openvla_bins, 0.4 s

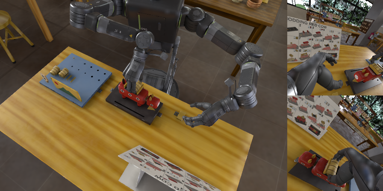R -34 -43 935, 0 54 84, -51 72 -46, 45, tips 16 14 124, 24 74 125, 7 74 125, -10 43 56, -22 41 51. L 195 71 849, -69 -1 72, 50 -73 47, 58, tips 15 -10 124, 24 -83 125, 6 -83 125, -10 -40 66, -22 -39 60. Base. Camera 900, 1 -55 -83

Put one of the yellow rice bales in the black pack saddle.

129 128 129 128 128 128 118 128 118 129 129 134 129 128 133 130 128 128 128 128 128 128 128 128 128 128 128 128 154 128 128 128 128 128 128 128 128 128 128 128 128 128 128 128 128 128 128
